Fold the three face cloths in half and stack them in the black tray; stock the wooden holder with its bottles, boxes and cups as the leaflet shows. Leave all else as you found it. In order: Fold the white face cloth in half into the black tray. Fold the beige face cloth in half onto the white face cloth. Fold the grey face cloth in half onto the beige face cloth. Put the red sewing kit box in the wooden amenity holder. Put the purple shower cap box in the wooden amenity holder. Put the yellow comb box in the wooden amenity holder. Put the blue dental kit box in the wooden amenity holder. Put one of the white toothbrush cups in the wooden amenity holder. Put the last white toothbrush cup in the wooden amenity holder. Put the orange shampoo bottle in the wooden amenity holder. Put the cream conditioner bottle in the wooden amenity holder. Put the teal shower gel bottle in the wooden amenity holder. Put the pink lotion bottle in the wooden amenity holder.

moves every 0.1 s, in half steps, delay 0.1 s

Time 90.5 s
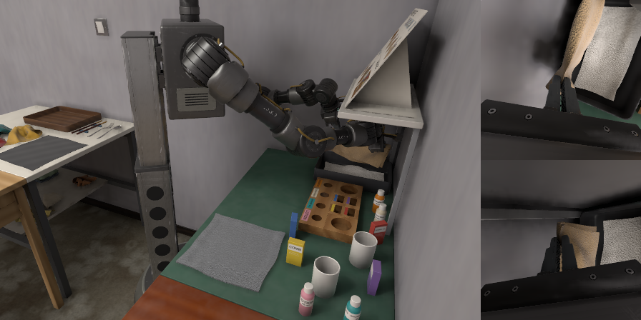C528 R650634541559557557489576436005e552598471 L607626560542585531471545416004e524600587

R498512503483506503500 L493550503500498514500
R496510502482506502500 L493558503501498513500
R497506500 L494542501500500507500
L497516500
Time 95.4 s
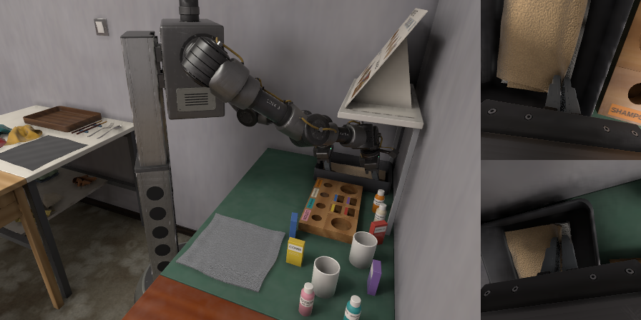C528 R639663518538592506464521409006e555593477 L596663537529596506463517409004e513610573

L500500500
hold
R498500499 L500500497
R496500495 L497500493e505496503
R497500493500500500505 L497500493500500500510
L500500497500500500507
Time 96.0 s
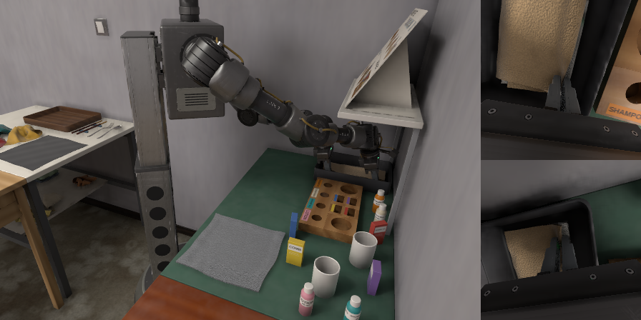C528 R639663517538592506464521409006e555594476 L596663536529595506463518409006e514609573

L498500499
hold
R500500500500500500511 L499500502500500500511
R500498500 L500500500
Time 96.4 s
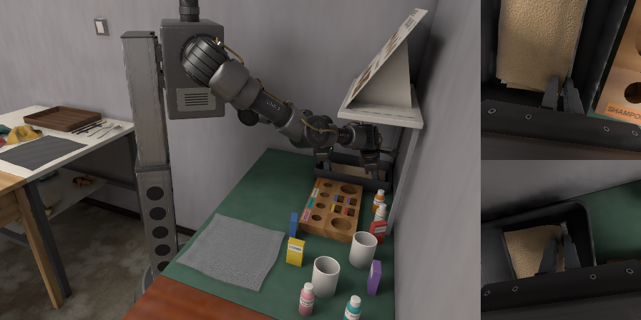C528 R639663517538592506464521409022e555594476 L596663536529595506463517409015e514609573

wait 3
L500498500
R498498499
L498498499
R498496499 L497496498
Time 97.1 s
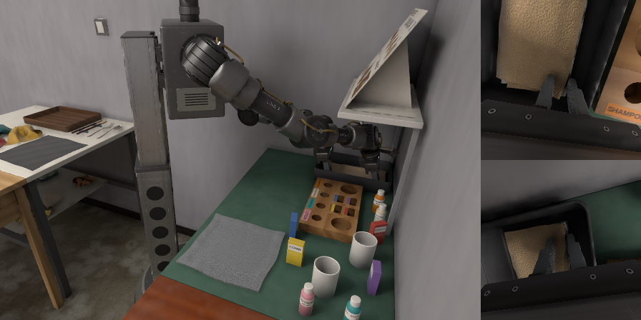C528 R639663517538592506464521409022e555594476 L596663536529595506463517409022e514609573

R498494496 L498494496
R497490493e502500487 L499490494e506494502
R496486492 L497484493e507494500
R497480493500500497500 L496482492e502498501
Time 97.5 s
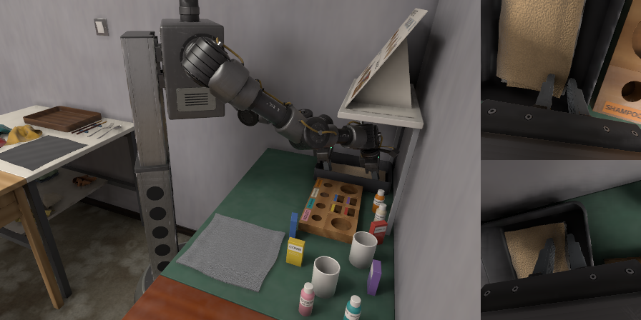C528 R638661516538592506464521409022e555594473 L595661535529595506463517409022e515608573

R497480493499500492500 L495480494498500499500e497504500
R496478495499502487500 L493478495498500496500
R494476498499502484500 L494474498498500496500
R493472503503500482503 L493472503500500493503
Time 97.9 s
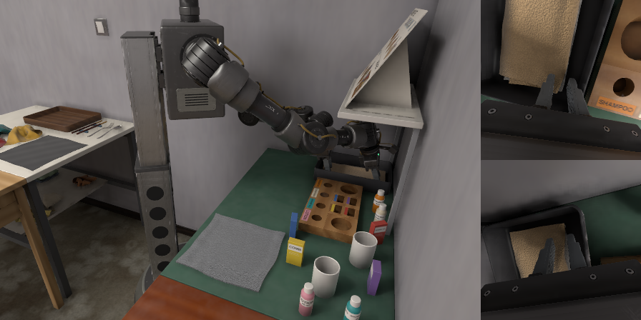C528 R638657515544590505465522409022e552599468 L594657533531595505463517409022e514610574

R491468509507498480500 L495468507506500485500
R492466511509498480504 L494466513511498481504
R490462518512498479500 L491462516512498479500
R491470516510498482500 L491470516509500484500
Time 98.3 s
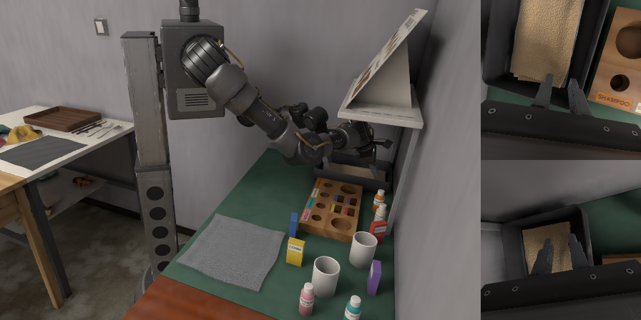C528 R636649517557581511470533410026e547605461 L593649536542590511466527410026e513612580

R494484508 L496484509504500491500
R499496502
hold
hold
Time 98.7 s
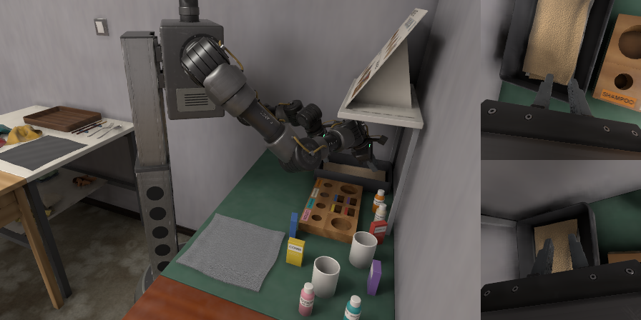C528 R635647518560579513472536411026e546606459 L592647537546588513468530410026e512612583

R477492498505508503510 L486492510504508501510
R452484496510516507520 L473484518510516500519
R439482494510520510500 L465482522513520499500
R440484492510520510520 L463486521513520499525
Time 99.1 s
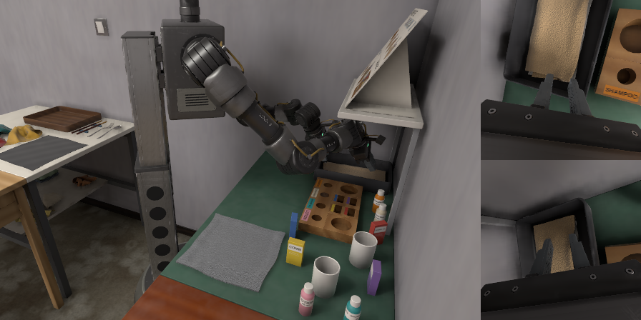C528 R629645517559580512465539415043e541611460 L589645539547587513461534414037e509615585

R440490492510520510500 L465490522513520499500
R440496492510522510500 L467494523513520499500
R437500492512522511500 L467498523513522499500
R436502494512522511500 L465500522513522499500
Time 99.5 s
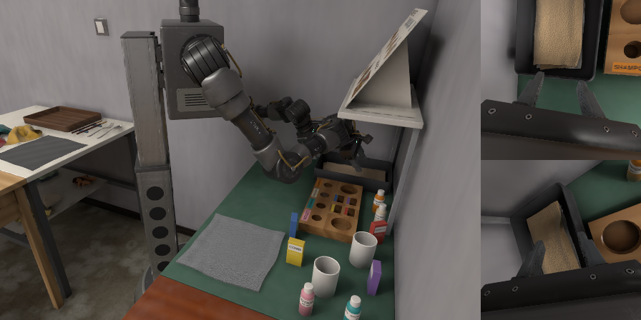C528 R615643515554583510448543426055e530619463 L581643544550585513448542426055e504619590

R434504493512522511500 L464502524513522499500
R434504493512524511500 L464504524514522500500
R434508493512524511500 L463508525514522500500
R433508495512522511500 L462510522513522499500
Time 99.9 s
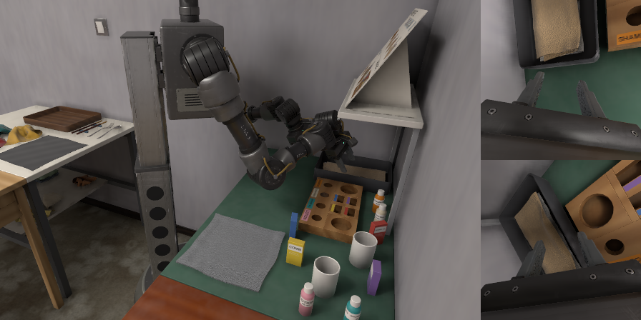C528 R603644514550586510436544437055e518626467 L574644548553584513438548438055e497623595

R433512492512522511500 L461512524513524499500
R431514493512524511500e444518510 L461514524514524498500
R431518493512524511500 L461518524514522498500
R437518492510520510500 L464520524513520499500
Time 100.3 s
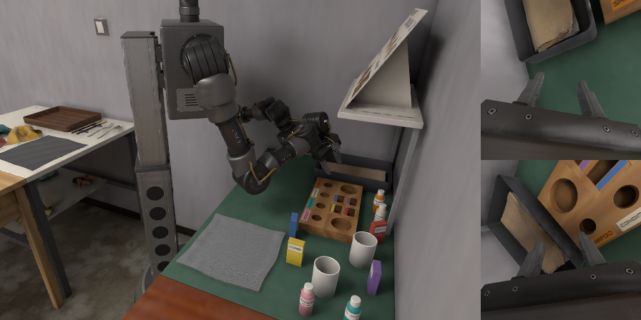C528 R589646513545589510423544453055e506630468 L566646553556582512430555454055e491624603

R459512496507512507500 L478514514509514501500
L492504504
L500500500
hold
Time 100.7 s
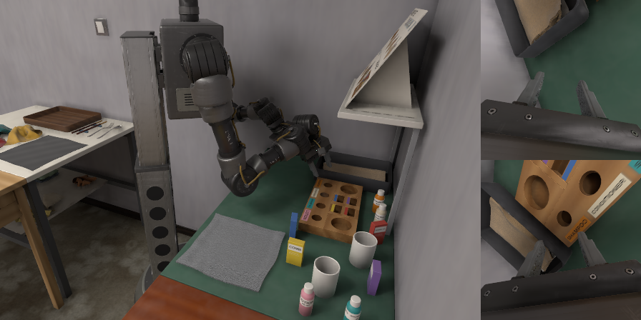C528 R582648512542590510418542461055e501631469 L562648556557581512426557463055e488625606

R500500500
B496500503
B484500510
B469499519
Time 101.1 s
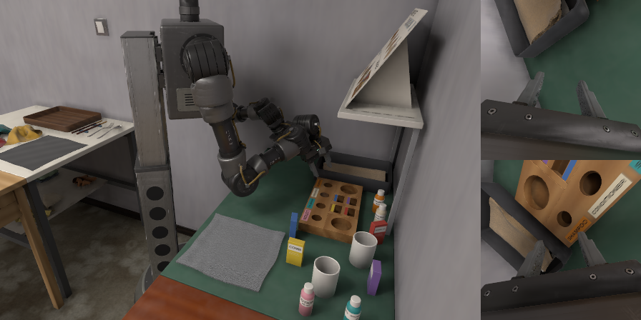C528 R581649513542590510419542460055e499631469 L561649556556582512427556462055e485625606

B456499527
R490492500 L490494500 B449499530
B447499531
B454499529
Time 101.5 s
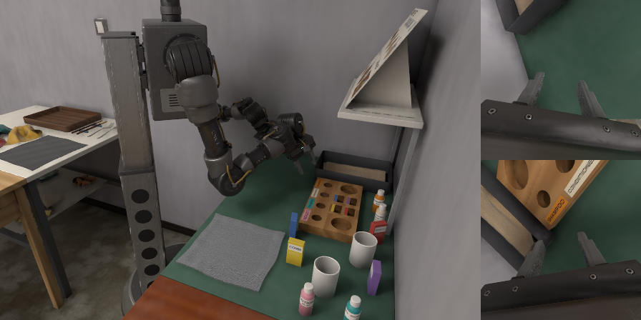C528 R562648519541590514422542454055e484631468 L538648561555581517430557456055e457625604

B467499521
B483500510
B495500498
R507506500 L507504500 B498500489
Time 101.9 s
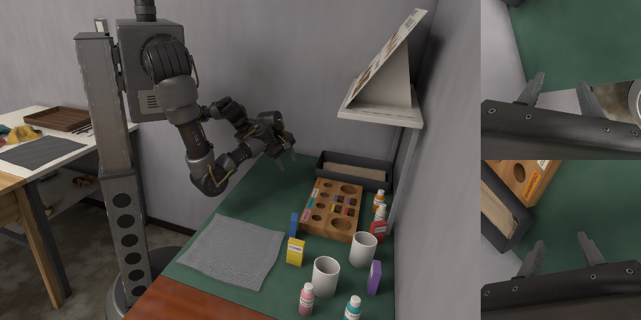C528 R550648522541590516425543450055e477631467 L524648562555581520433557453055e445625602

B497500479
B495500469
R495496497 L495498497 B493500459
R500500497500502500500 L500500497 B491500451
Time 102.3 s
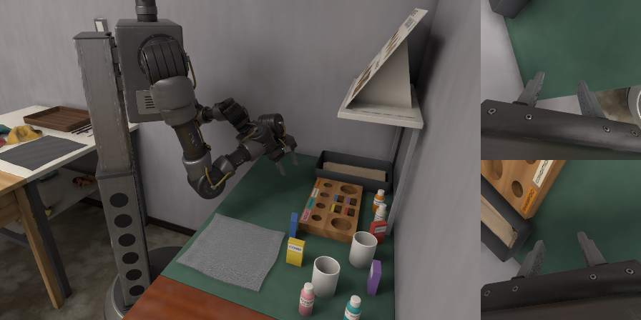C528 R549648512541590513421542455055e471631462 L527648554556581516429557458055e451625599

B490500443
R501500498 L501500498 B489501436
B487501429
B486501425
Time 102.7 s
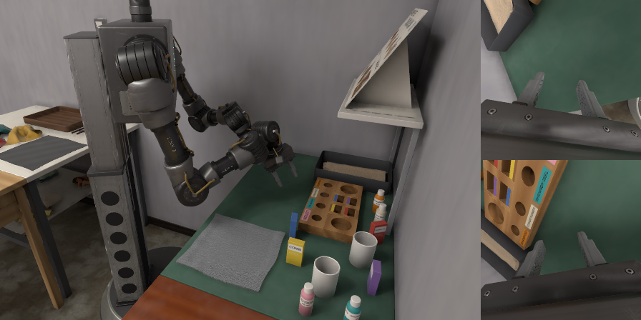C528 R543649487543590505414542471055e456631451 L528649532558582506423556471055e462625589

L498498499 B486501423
B486501421
R500500500 B486501418
B486501419
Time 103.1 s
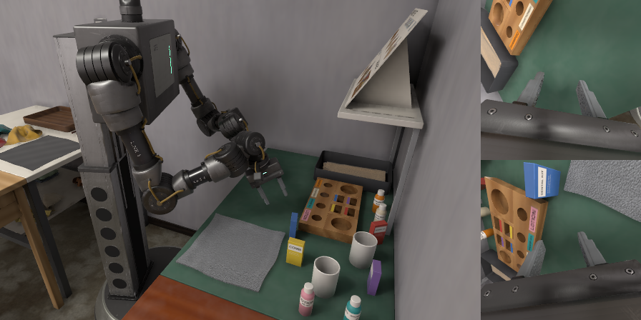C528 R525648453543590494410542494055e434631442 L523649501557582490418557492055e473625575

B485501420
B486501423
B487501428
B488501433
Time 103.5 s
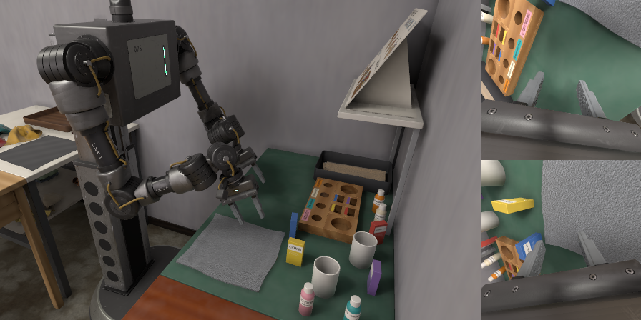C528 R505648431541590485410542513055e412631439 L513648478554581479418557509055e480625559

B489501440
R502500501 B491501448
B492501455
B493500464
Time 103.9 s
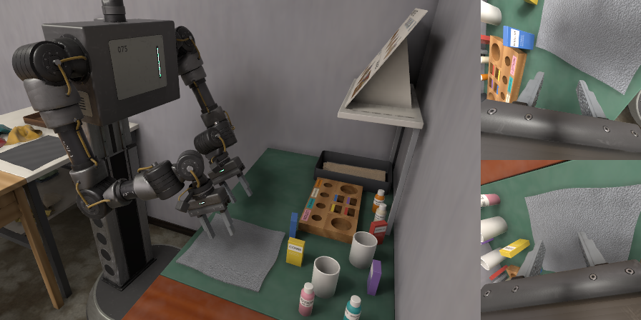C528 R484648414537590478414542530055e396631439 L500648459549581469421557525055e483625547

L500500503 B495500474
R502500501 B497500483
R503500502 L503502502
hold
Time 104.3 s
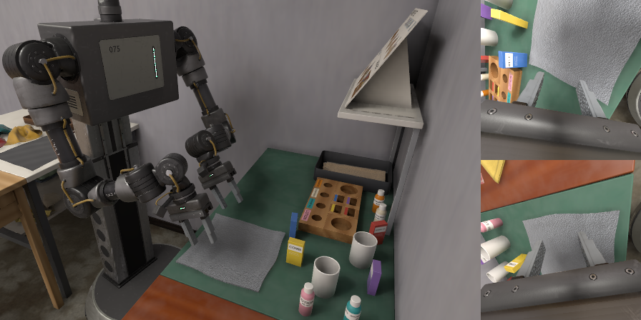C528 R477648410536590476416542534055e390631440 L495648454547581466423557529055e483625543

L502500501
hold
hold
hold
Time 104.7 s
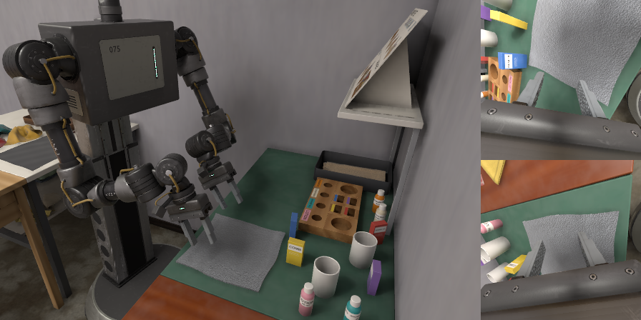C528 R477648410536590476416542534055e391631440 L496648455547582466423557529055e483625543

hold
hold
Le514494505
Le528488510
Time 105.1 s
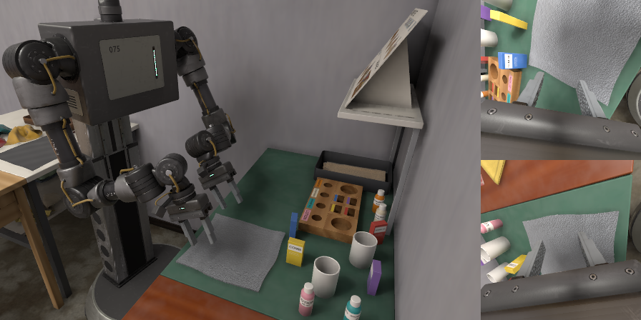C528 R477648410536590476416542534055e391631440 L496648455547582466423557529055e484625543

Le534486511
Le533484509
Le533484506
Le532482503
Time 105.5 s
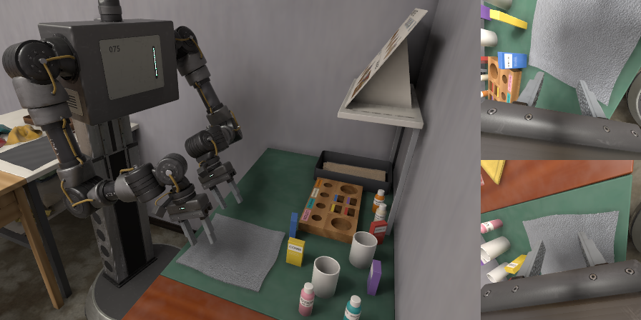C528 R477648410536590476416542534055e391631440 L496648455547582466423557529055e491621545

Le532482500
Le529482496
Le526482494
R511510495504500505500 L511508495505500506500
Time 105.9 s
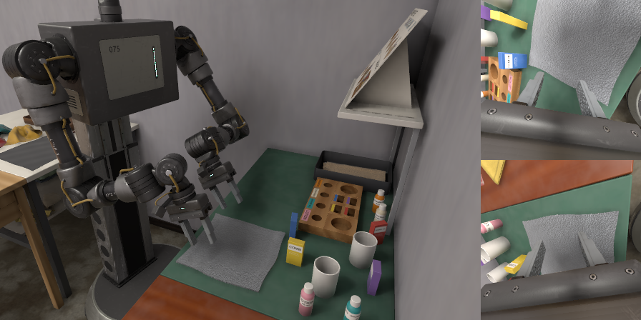C528 R477648410536590476416542534055e391631440 L496648455547582466423557529055e497618545

R524522490508500510500 L525520488511500515500
R532530486511500515500 L532532486514500522500
R531532487510500517500 L534534487516500523500
R527530490510500517500 L530534489517500521500
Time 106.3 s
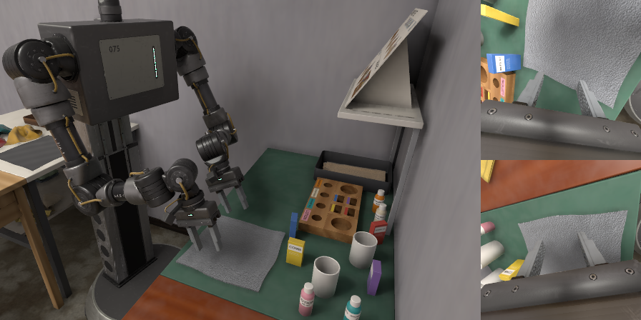C528 R483654408527595482413532537055e400628440 L502654452536590474416543534055e480626541

R523528492512500518500 L526532491517500521500
R518526495513500516500 L519530494517500521500
R512526496511500515500 L512528496517500521500
R507526497510500514500 L507526497515500520500
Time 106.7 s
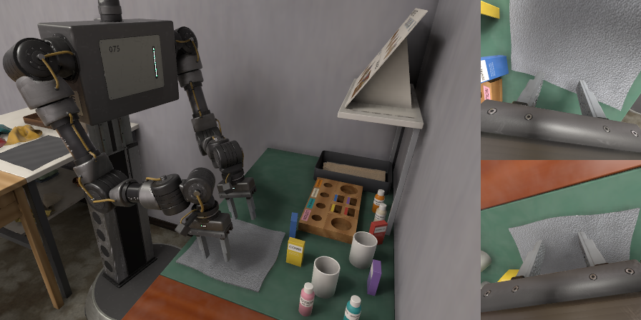C528 R487660407515598490410518539055e409624438 L506660451521597485411525538055e470626530

R502526497508502513500 L503524500513500519500
R501524498508500513500 L500522500513500516500
R502522501508500513500 L500522500511500515500
R502520501509500511500 L500522500511500515500
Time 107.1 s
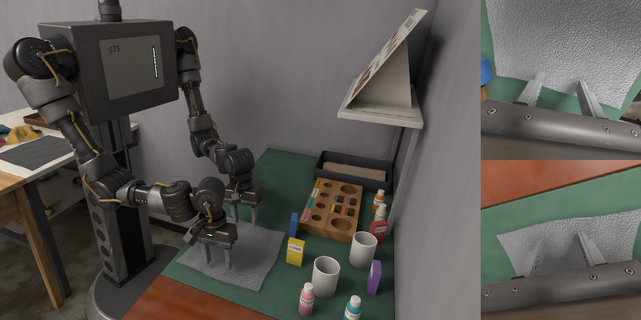C528 R487665406506600496408507540055e414622436 L506665451508600494409510540055e468624522

R499520502508500510500 L497520500511500515500
R497514500504500508500 L497514500509500511500
R497506500502500504500
hold
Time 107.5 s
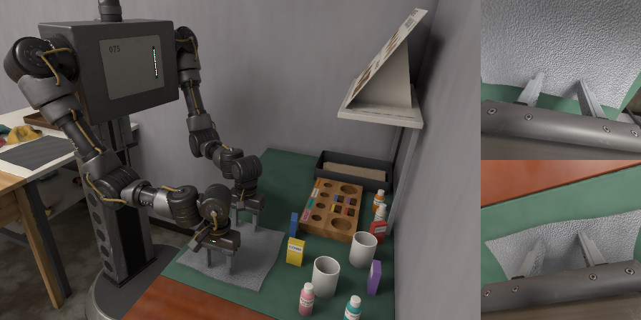C528 R487668406500600500408500540055e416620435 L506668450500600500408500540055e468622518

hold
hold
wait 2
R500502500 L500502500
R500504500 L500504500
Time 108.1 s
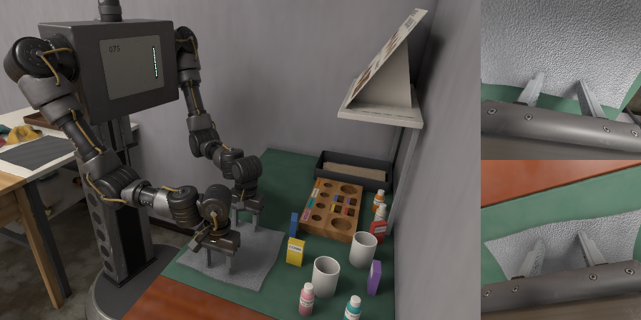C528 R487668407500600500408500540055e416620435 L506668450500600500408500540055e468622518

R500506500 L500506500
R500506500 L500506500
R500508500 L500506500
L500506500
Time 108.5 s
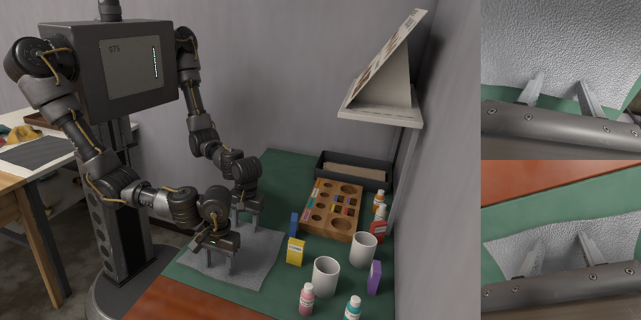C528 R487669407500600500408500540055e416620435 L506669450500600500408500540055e468622518

hold
R500506500500500500493 L500506500500500500494
hold
hold
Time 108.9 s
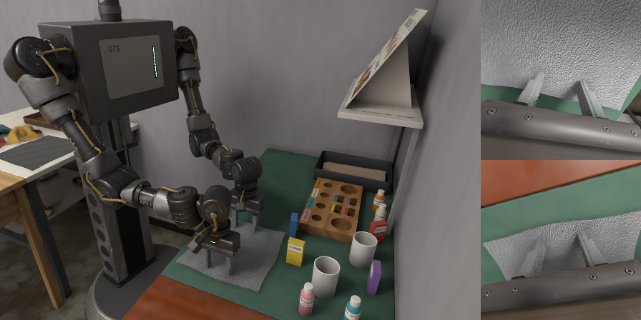C528 R487669407500600500408500540049e416620435 L506669450501600500408501540050e468622518

hold
R500508500500500500496 L500508500502500501495
hold
R500506500500500500493 L500506500500500500494
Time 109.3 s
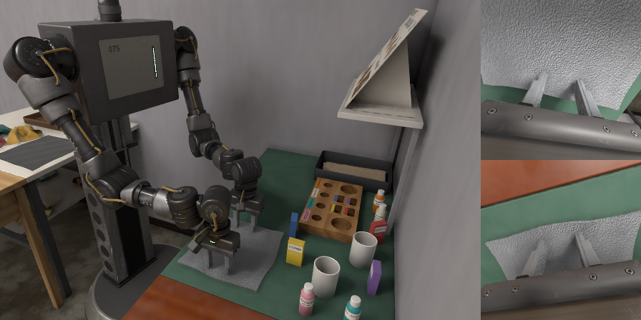C528 R487669407500600500408500540041e416620435 L506669450500600500408500540041e468622518

hold
R501508498502500501495 L502506501499500502494
hold
R500506500500500500495 L500508500502500501495
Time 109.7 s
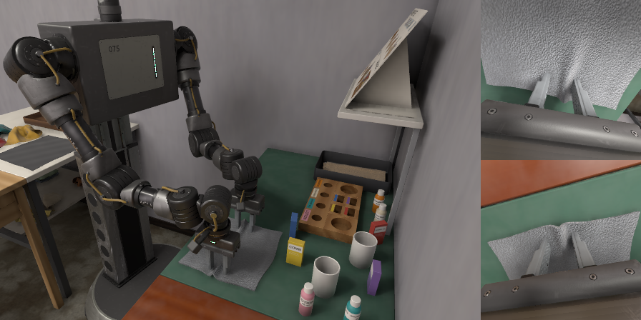C528 R487669407500600500408500540036e416620435 L506669450500600499408500540036e468622518

hold
R500508500500500500494 L500506500500500500494
L500506500500500500500
R500506500500500500494 L500506503500500500495
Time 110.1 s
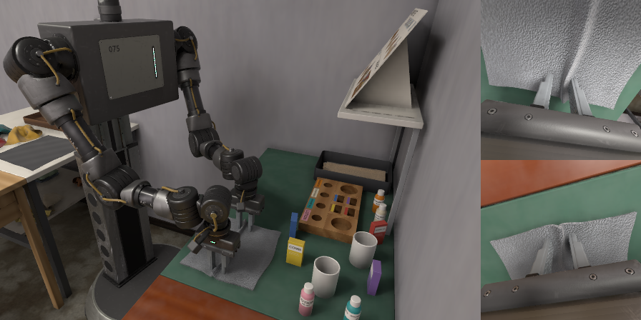C528 R487669407500600500408500540023e416620435 L506669450500600500408500540023e468622518

hold
R500508500500500500495 L502508501502500501494
hold
R500506500502500501494 L500506500502500501494
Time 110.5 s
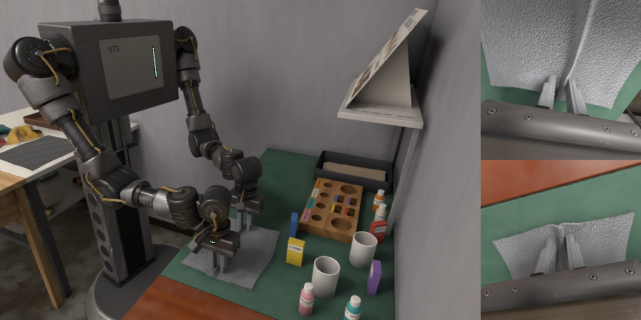C528 R487669407500600500408501540014e416620435 L506669450500600500408500540014e468622518

hold
R501508498500500500493 L502508501500500500493
R501508498500500500493 L502508501500500500493
R500508500
